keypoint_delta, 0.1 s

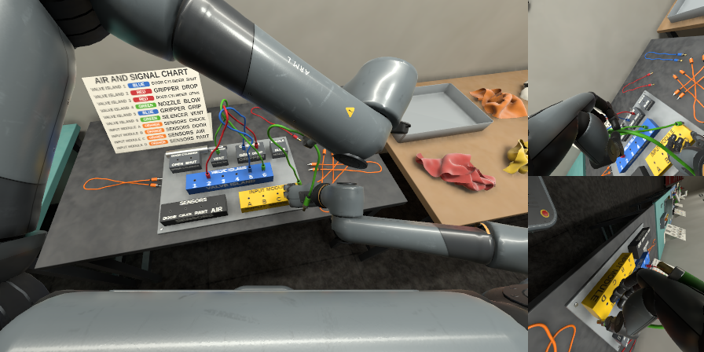R 123 607 322, 17 74 65, -97 26 -4, 24, tips 17 26 124, 25 67 125, 6 67 125, -14 68 121. L 91 360 337, -34 94 -3, 9 0 -100, 0, tips 18 -37 108, 24 -53 109, 6 -45 63, -14 -43 57. Base. Head 0 57. Camera 714, 0 84 54, 100 0 0

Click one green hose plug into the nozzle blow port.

R500500500504499500496501500t500500500i500500500r500501500 L500500500501500495500500504t500492497i500506497m500500500r500501500 B500500500
